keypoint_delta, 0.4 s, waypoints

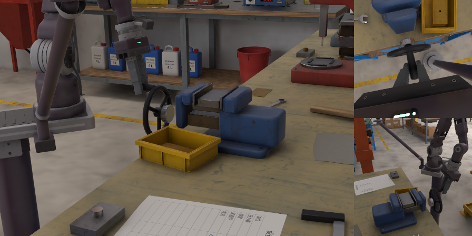R -114 403 1439, 18 97 -18, -45 -9 -89, 22. Camera 527, -1 32 95, 100 4 0

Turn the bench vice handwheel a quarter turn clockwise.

R489506479497498491507500510
